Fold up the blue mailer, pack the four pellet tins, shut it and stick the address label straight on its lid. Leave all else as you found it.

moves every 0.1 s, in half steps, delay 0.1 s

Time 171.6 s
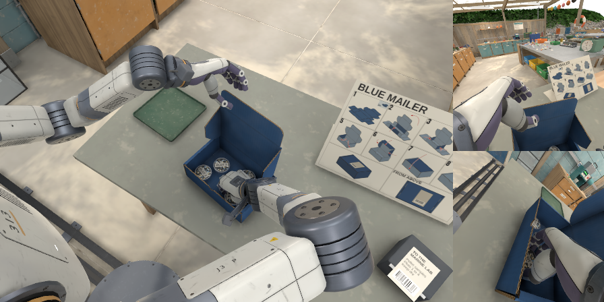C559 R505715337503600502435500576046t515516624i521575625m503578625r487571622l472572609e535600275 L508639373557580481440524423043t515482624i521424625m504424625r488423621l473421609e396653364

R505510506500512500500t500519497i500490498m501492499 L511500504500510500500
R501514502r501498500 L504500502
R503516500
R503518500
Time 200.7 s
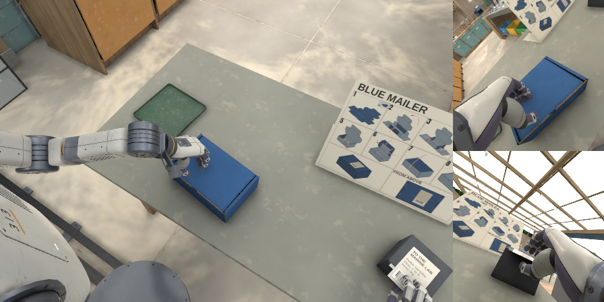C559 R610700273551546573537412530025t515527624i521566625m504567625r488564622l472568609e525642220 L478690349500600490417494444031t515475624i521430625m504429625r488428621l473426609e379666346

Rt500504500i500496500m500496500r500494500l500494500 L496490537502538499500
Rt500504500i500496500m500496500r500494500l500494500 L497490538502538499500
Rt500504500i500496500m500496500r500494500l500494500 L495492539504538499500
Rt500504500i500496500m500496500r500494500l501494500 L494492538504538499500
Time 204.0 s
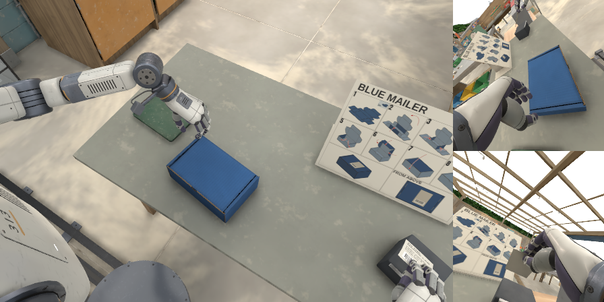C559 R602674280550546574538412529000t515542623i520552625m503553625r488551620l473550610e531618197 L475683377498600501407498536034t515478624i521429625m504429625r488428621l473426609e375644375

R397500563504496502500
R394502566504496502500
R391504565504496505500
R393502564504496505500
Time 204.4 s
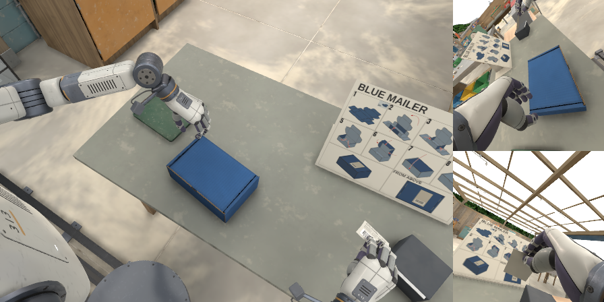C559 R580674293548544576539412527000t515542623i520552625m503553625r488551620l473550610e529618194 L475683377498600501407498536034t515478624i521429625m504429625r488428621l473426609e375644375

R393502564504496502500e495528517
R392502567504496502500
R394502566502496503500
R391504565502496503500
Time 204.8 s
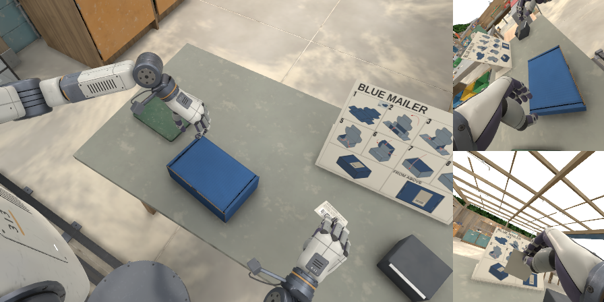C559 R558674307545544578540412526000t515542623i520552625m503553625r488551620l473550610e528624197 L475683377498600501407498536034t515478624i521429625m504429625r488428621l473426609e375644375

R393504564502496503500
R393502564505496503500e482556542
R395502564505496503500e482556548
R393502564502496503500
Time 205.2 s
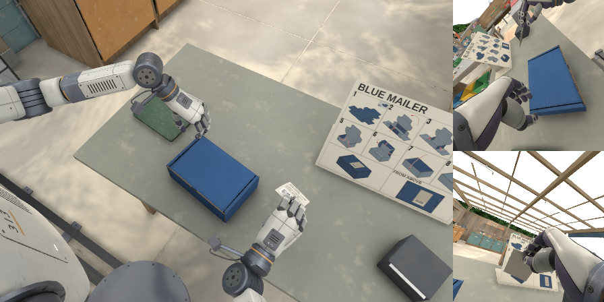C559 R536674320542543580541412525000t515542623i520552625m503553625r488551620l473550610e524635204 L475683377498600501407498536034t515478624i521429625m504429625r488428621l473426609e375644375

R393502564502496503500t500515494m501493496
R393502564502496503500
R393504564502496503500e457560565
R393504564502496503500e452556568
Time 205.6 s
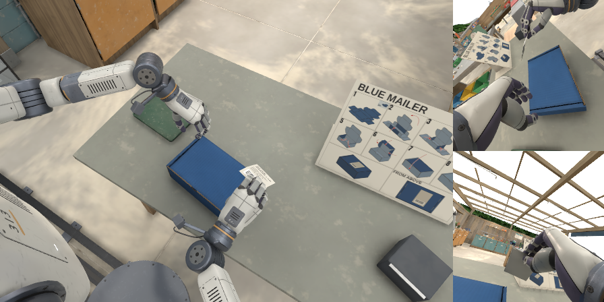C559 R514675334539542582543413524000t515542623i520552625m503552625r488551620l473550610e518649215 L475683377498600501407498536034t515478624i521429625m504429625r488428621l473426609e375644375

R399502562504496502500e449552568
R408502555504498502500e449546561
R431502542502498503500e459532548
R453502527e472520532
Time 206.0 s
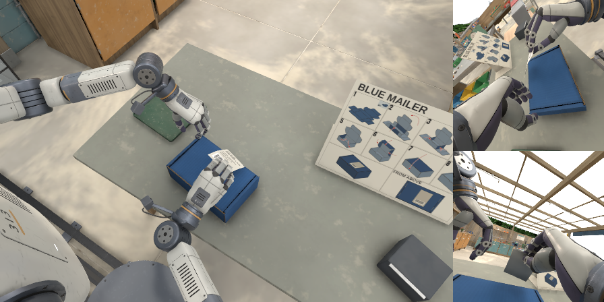C559 R494675346537541583544413523000t515542623i520552625m503552625r488551620l473550610e508659229 L475683377498600501407498536034t515478624i521429625m504429625r488428621l473426609e375644375

R474502515
hold
hold
R502500499
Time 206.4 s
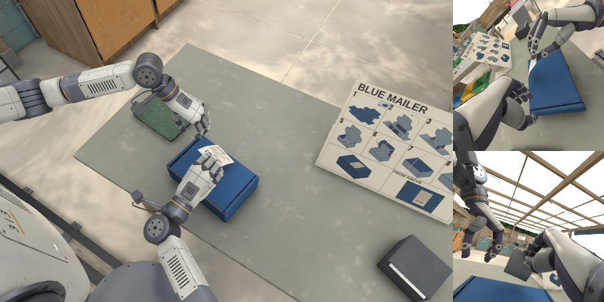C559 R489675349536541584544413523000t515542623i520552625m503552625r488551620l473550610e503662233 L475683377498600501407498536034t515478624i521429625m504429625r488428621l473426609e375644375

hold
Rt499514494
R500504500498498497500
R498510501495494494500 L502500499
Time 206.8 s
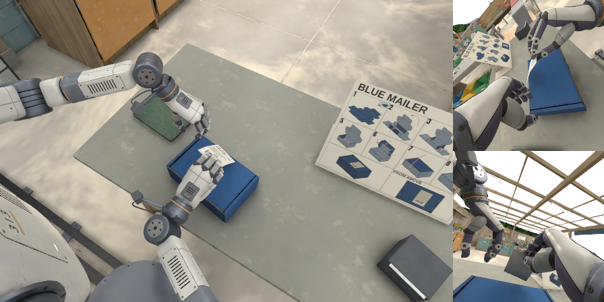C559 R489675349536541584544413523000t514542623i520552625m503552625r488551620l473550610e503662233 L475683377498600501407498536034t515478624i521429625m504429625r488428621l473426609e375644375

R494520502491490489500 L506502495
R491528502488488484500 L513504490500502500500
R486534496489488486500 L524508481500506500500
R483536488491492492500 L535512473500508500500
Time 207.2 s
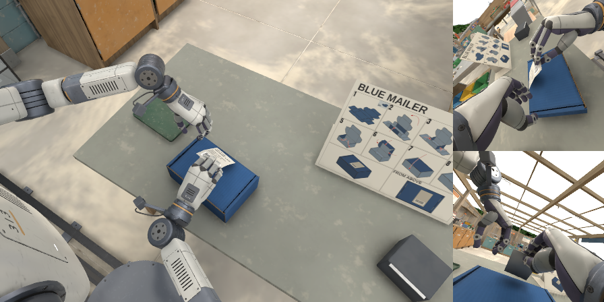C559 R488680349534544583535412532000t514542623i520552625m503552625r488551620l473550610e505661233 L476683375498600501407498537034t515478624i521429625m504429625r488428621l473426609e376645375

R481538482 L544514463500510500500
R482538481 L549516459500512500500
R484538482 L552516456500512500500
R489534486e491504502 L552516459500512500500
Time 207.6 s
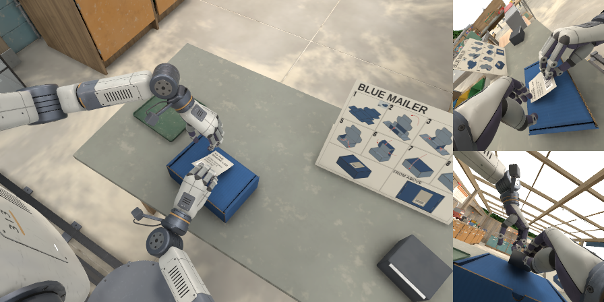C559 R484688346533545583532412535000t514542623i520552625m503552625r488551620l473550610e504662231 L485687368498600501410498544034t515478624i521429625m504429625r488428621l473426609e384646373

R493524491 L547516463500512500500
R496514495 L540514466500510500500
L527508476500506500500
L517504486502504499500
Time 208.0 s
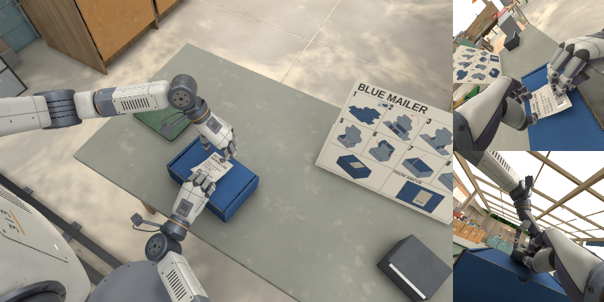C559 R483692344533545583532412535000t514542623i520552625m503552625r488551620l473550610e502663231 L495690360497600501414497551034t515478624i521429625m504429625r488428621l473426609e395647369

L508504494
hold
hold
hold
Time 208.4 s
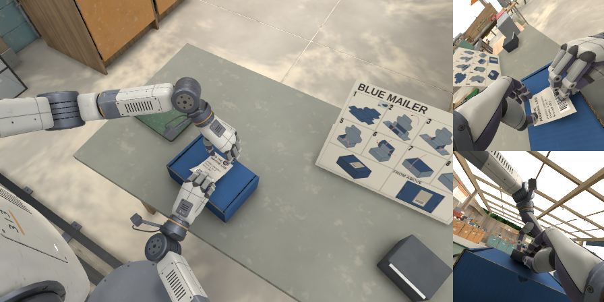C559 R483692344533545583532412535000t514542623i520552625m503552625r488551620l473550610e502663231 L496690359498600502415497552034t515478624i521429625m504429625r488428621l473426609e397648368

L498512497
L496526495
L495532494
L498528497
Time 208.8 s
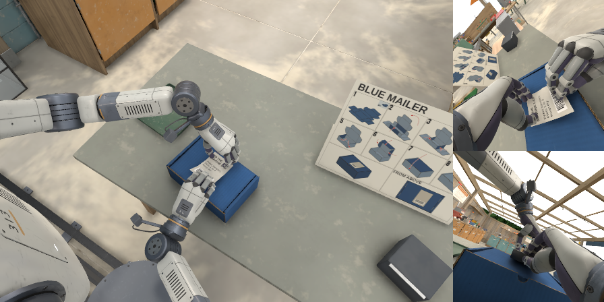C559 R483692344533545583532412535000t514542623i520552625m503552625r488551620l473550610e502663231 L496693358498600501414497552034t515478624i521429625m504429625r488428621l473426609e397648368

L499524498
L497520500
L497518500
Li500498501m500499501
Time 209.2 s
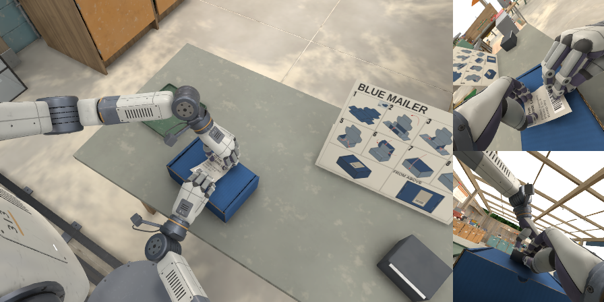C559 R483692344533545583532412535000t514542623i520552625m503552625r488551620l473550610e502663231 L496696358499600501414499552033t515478624i521430625m504430624r488428621l473426609e396650366

hold
Lm500498502
Li500496502m500497502
Rt500507498i500494497m501496498
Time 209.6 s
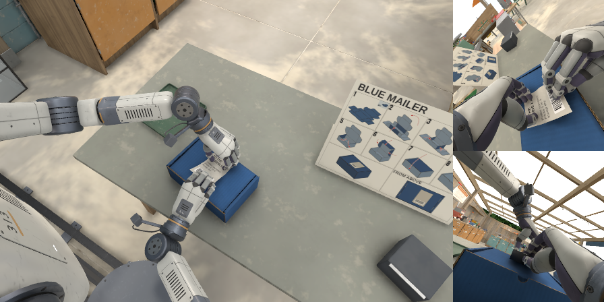C559 R483692344533545583532412535000t514542623i520552625m503552625r488551620l473550610e502663231 L496696358499600501414499552032t515478624i521431625m504431624r488428621l473426609e396650366

R500498500t501500500i500499500m500499500 Li500495501
R501496502t500498500i500502500m500502500r500502500l500502500 Lm499496502
R501494502t500496500i500505500m499505500r500505500l500505500 Li500494501
Rt500491500i500510500m500510500r500509500l500512500 Lm499495502
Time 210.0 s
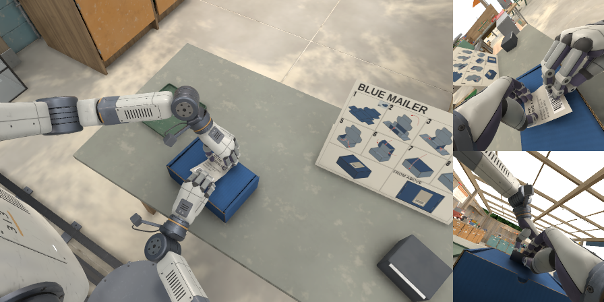C559 R483692344533545583532412535000t514539624i520553625m504553625r488552620l473551609e502663231 L496696358500600501414499552032t515478624i521431625m504430625r488428621l473426609e396650366

Rt501490500r500510501l500512500 Li500493501
Rt502491500l500507500 Lm500495502
Rt503494500l500505500 Li501493501
Rr499502501 Lm500495502
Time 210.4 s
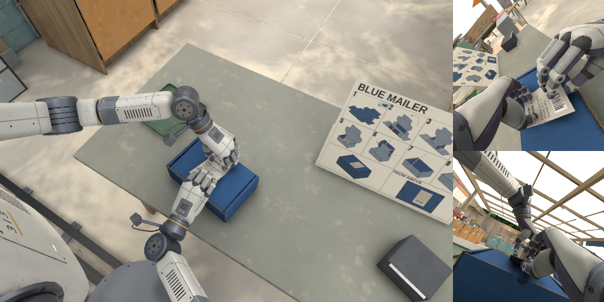C559 R483691344533545583532412535020t513528624i520562625m504563625r488562621l473563609e502663231 L496696358500600501414499552033t515478624i521430625m504430625r488428621l473426609e396650366

Ri501501500 Li501493501
R497500500 Li501492501m500494502
R492498493t503501500
R487496487t503502500
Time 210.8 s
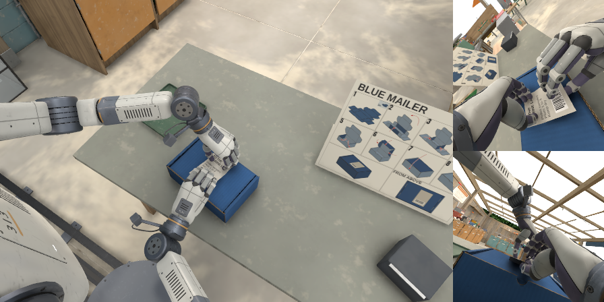C559 R482691344534545583532412535023t514525624i521563625m504563625r487564622l473565610e502663231 L496696358500600501414499552033t515478624i521430625m504429625r488428621l473426609e396650366

R484496482t503503500 Li500492501m499494502
R479494476500498500500t504504500
R475494474t504504500
R476496476t505504499
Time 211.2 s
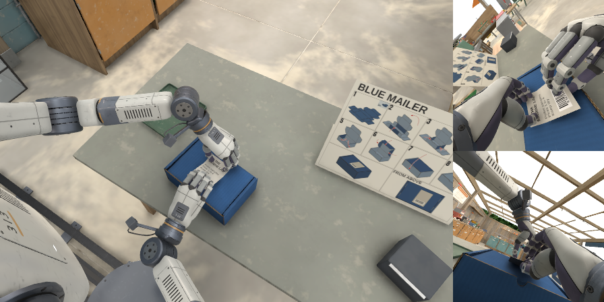C559 R480690340534545583531412535022t513527625i521563625m504563625r487564622l473565610e502663229 L496696357500600501415499552035t515478624i522427625m504428625r488428621l473426609e396650366

R483498485t505504499 Li499496501
Rt502503499 Lm500497501
Rt498501500 Lt501495500i499502500m500501500
Lt501491499i499506499m500504499
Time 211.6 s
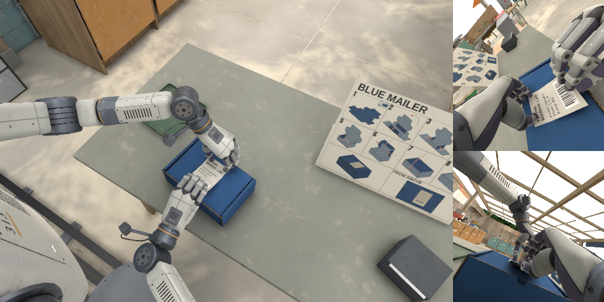C559 R477689338533545583531412535018t518531624i521563625m504563625r487564622l473565610e501663227 L495696357500600501415499552037t515478624i522425626m504426625r488428621l473426609e396650366

Lt501489498i499507499m500504499
Rt499499500 Lt500504500i499502500m500501500
Li500502500
R504502505 Li500502501
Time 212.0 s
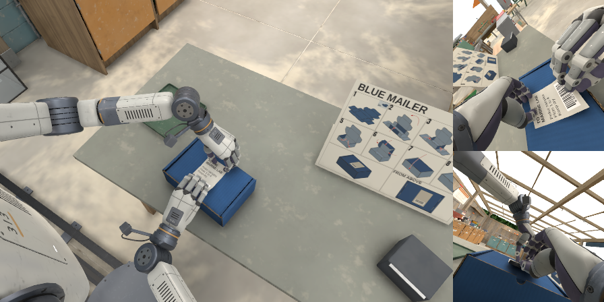C559 R477690338533545583532412535018t516530624i521563625m504563625r487564622l473565610e501663227 L496696357500600500415500552029t516472623i521428625m504430625r488428621l473426609e396650366

hold
R502502503
L495518507i499503500
Li499503500
Rt499500501
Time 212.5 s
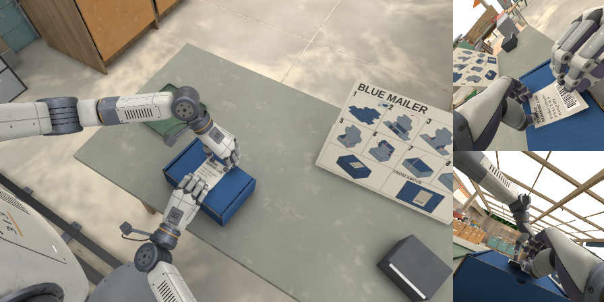C559 R477690338533545583531412535018t516530624i521563625m504563625r487564622l473565610e501663227 L496696357500600500415500552034t515478624i522427626m504429625r488428621l473426609e396650366

R496500495 Li499504500
R491500489
R486498486
R486498486
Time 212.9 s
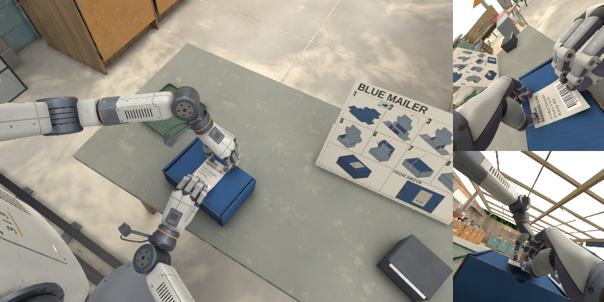C559 R476690336533545583531412535018t515530625i521563625m504563625r487564622l473565610e501663226 L496696357500600500415500552034t515478624i521427626m504429625r488428621l473426609e396650366

R490498490e500500497 Li499505499
hold
hold
hold
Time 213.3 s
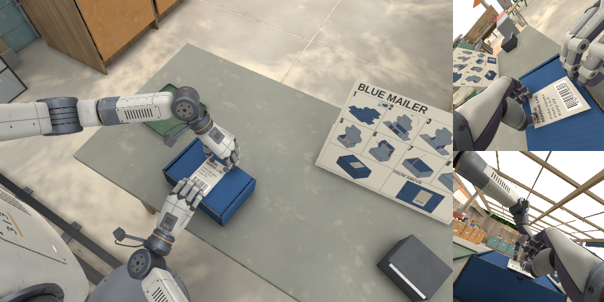C559 R474689334533545583531412535018t515530625i521563625m504563625r487564622l473565610e501663225 L496696357500600500415500552034t515478624i521428625m504429625r488428621l473426609e396650366

Li499505500
R503502500t500492499i500508500m500508500r500508500l500508500
R509500495 Li499506500
R520498490
R532494482498502501500
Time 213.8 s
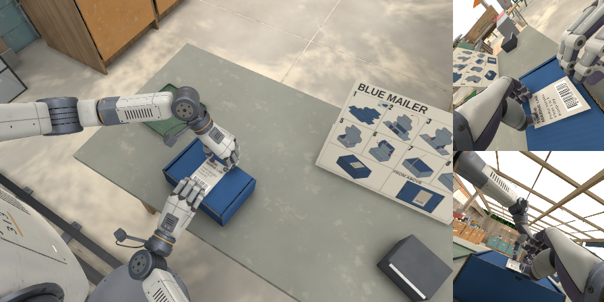C559 R475689333533545583531412535032t515524624i521570625m503570625r487571622l473572610e501663224 L496696357500600500415500552034t515478624i521428626m504429625r488428621l473426609e396650366

R547496479494502502500
R563500483487504506500
R574502490481506508500e541466475 Li500506499
R575504495479506509500e541466481
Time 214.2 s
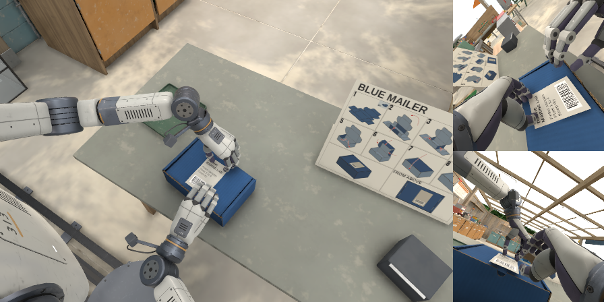C559 R486688329534551579535415540034t515522624i521571625m503571625r487572622l473573610e506658218 L496696357500600500415500552034t515478624i521428626m504429625r488428621l473426609e396650366

R562510497482506506500e530474486
R534520501490504503500
R512524503496502501500 Li499506499
R502526503498500501500
